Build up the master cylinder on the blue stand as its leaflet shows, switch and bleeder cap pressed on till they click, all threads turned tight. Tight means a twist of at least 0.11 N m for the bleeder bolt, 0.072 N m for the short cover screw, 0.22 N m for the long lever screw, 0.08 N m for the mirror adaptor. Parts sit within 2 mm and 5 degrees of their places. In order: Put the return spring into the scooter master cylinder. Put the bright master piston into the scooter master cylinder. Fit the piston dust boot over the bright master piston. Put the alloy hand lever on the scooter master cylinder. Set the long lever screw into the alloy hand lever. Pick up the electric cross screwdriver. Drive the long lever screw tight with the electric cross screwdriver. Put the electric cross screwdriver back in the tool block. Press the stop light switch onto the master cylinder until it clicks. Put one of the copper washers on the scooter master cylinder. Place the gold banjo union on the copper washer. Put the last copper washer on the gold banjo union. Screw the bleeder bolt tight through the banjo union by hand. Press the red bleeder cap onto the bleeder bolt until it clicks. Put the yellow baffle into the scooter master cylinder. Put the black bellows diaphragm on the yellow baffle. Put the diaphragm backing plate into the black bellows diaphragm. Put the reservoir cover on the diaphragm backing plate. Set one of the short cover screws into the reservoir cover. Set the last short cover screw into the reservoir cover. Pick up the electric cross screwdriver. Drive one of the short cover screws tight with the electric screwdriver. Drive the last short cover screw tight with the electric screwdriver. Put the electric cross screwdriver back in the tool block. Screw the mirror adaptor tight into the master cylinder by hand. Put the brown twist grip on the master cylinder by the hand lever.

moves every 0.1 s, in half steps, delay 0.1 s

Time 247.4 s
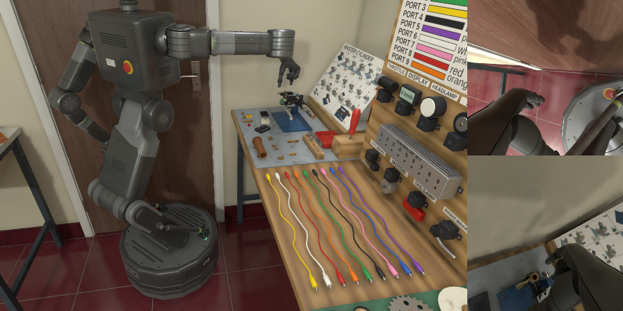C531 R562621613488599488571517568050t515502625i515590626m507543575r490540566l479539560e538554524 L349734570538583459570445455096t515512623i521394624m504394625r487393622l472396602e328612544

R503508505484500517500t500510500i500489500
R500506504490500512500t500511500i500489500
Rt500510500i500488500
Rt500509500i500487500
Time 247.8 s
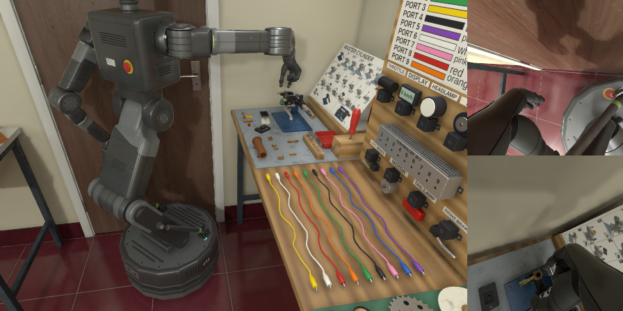C531 R562622613478595479569531566027t515516625i515574626m507543575r490540566l479539560e537554532 L349734571538583459570445455096t515512623i521394624m504394625r487393622l472396602e328612544

Rt500509500i500487500
Rt500510500i500494500
Rt500512500i500494500
Rt501503499i501495499m500500499r500500499
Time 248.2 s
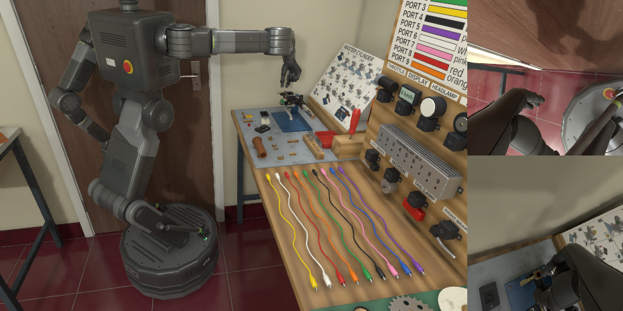C531 R562622613478595479569531566010t515528625i515563626m507543575r490540566l479539560e537554532 L349734570538583459570445455096t515512623i521394624m504394625r487393622l472396602e328612544

Rt501506498i502490498m500500497r500500497l500501498
Rt500504500i500499500m499500500r499500500l500501500
Rt500505499i500498499m499500500r499500500
Rt500506499i500496499m500500498r500501498l500500498
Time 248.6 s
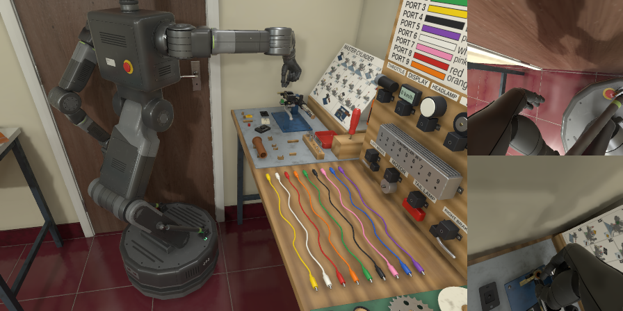C531 R562622613478595479569531566002t515533624i516557625m506543573r490540565l479539559e537554532 L349734570538583459570445455096t515512623i521394624m504394625r487393622l472396602e328612544

R501506502t500499500i500502500m500500501r500500501l500499500
R503520501t499499501i499504501
R503526501r500500502l500500502
R503524501
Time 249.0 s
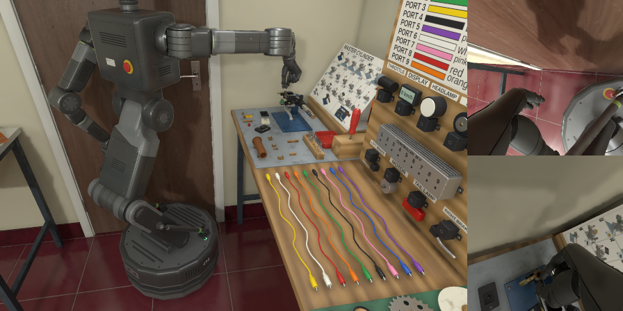C531 R562624613478595479569531566001t515534624i516558625m506543574r490540566l478539559e537555533 L349734570538583459570445455096t515512623i521394624m504394625r487393622l472396602e328612544

R501514502500502500500
R501510502l501500500
hold
R502504504
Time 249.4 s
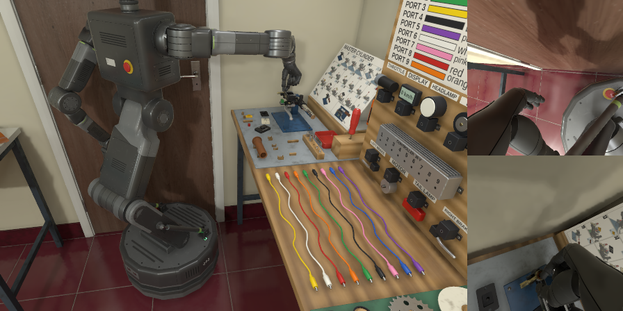C531 R563627613478595479569531565001t515534624i516557625m506543575r490540566l479539560e537556533 L349734570538583459570445455096t515512623i521394624m504394625r487393622l472396602e328612544

Ri499503501
R504504503
R503502501i499504501
R501500502i499505501
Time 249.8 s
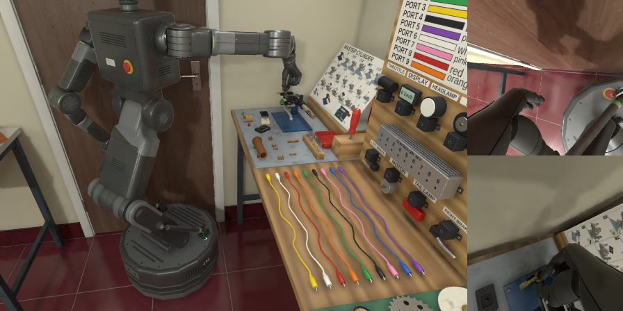C531 R563627613478595479569531565000t515534624i516556625m506543575r490540566l479539560e537557534 L349734570538583459570445455096t515512623i521394624m504394625r487393622l472396602e328612544

R501494502
R501486502i499506502
R498478501
R498470501i500499500
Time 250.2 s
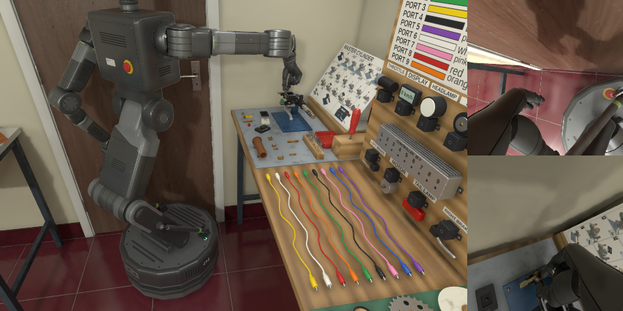C531 R563625613478595479569531565004t515534624i515562627m506543575r490540566l479539560e537556533 L349734570538583459570445455096t515512623i521394624m504394625r487393622l472396602e328612544

R499472503
R499482503
hold
hold
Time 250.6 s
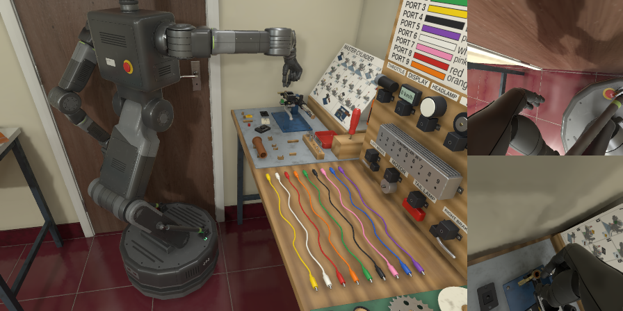C531 R563621613478595479569531565002t515534624i516560626m506543575r490540566l479539560e537554532 L349734570538583459570445455096t515512623i521394624m504394625r487393622l472396602e328612544

hold
R489488474500508496500t500495500i499504500
R479478441500520491500t500494500i499505500e512474434
R480478402499536485500
R486488382500548482500
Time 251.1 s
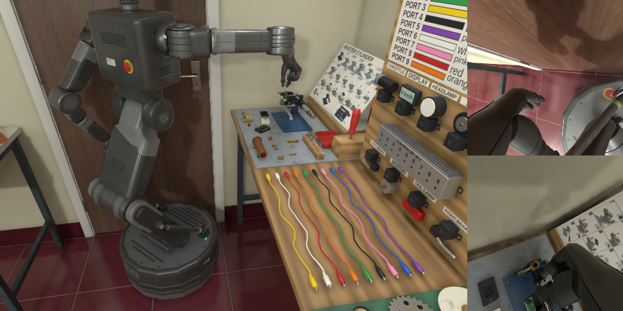C531 R561618603481596481578527556009t515529624i515564626m506543575r490540566l479539560e539551521 L349734571538583459570445455096t515512623i521394624m504394625r487393622l472396602e328612544

R497504369499554480500
R507514371501556479500
R516524371502560481500
R521532376503560483500
